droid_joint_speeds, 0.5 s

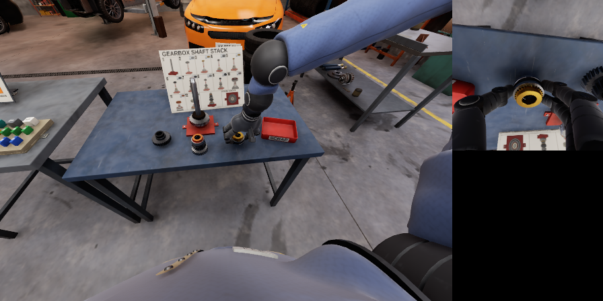R joints 121 34 -118 139 -62 -10 96, 594 -93 46, 33 12 -94, -10 99 9, 49, tips 0 -36 176, 15 34 178, -15 36 178. Torso joints 495. Base. Camera 132 -9 525, 63 -4 -77, -6 -100 0

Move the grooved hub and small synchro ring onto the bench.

[-0.07, -0.01, -0.02, -0.01, 0.01, -0.08, -0.01, 0.78, 0.000, 0.000, 0.000, 0.000, 0.000, 0.000, 0.000, 0.000, 0.000, 0.000, 0.000, 0.000, 0.000]
